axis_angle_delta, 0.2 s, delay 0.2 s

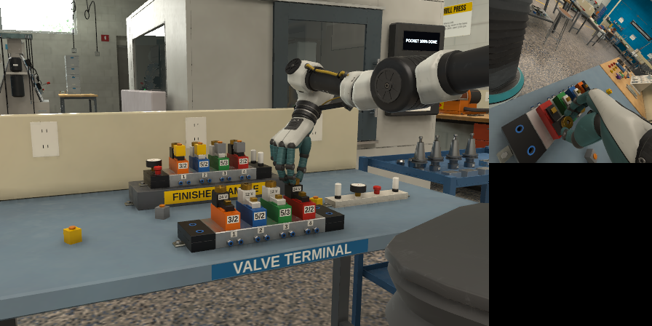R 603 -280 114, 0 0 -100, -9 100 0, 21, tips 15 28 124, 24 64 126, 6 64 126, -10 40 66, -22 39 59. Base. Camera -49 490 323, 72 -67 -17, -68 -73 0

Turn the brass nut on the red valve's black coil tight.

position: 0.0 0.0 0.0; rotation: 0.02 0.02 -1.00 3.5; gripper: 0.3; thumb: 0.1 1.4 -0.4; index: -0.1 -0.7 -0.2; middle: -0.1 -0.7 -0.3; ring: 0.0 0.0 -0.4; little: 0.2 0.0 -0.4
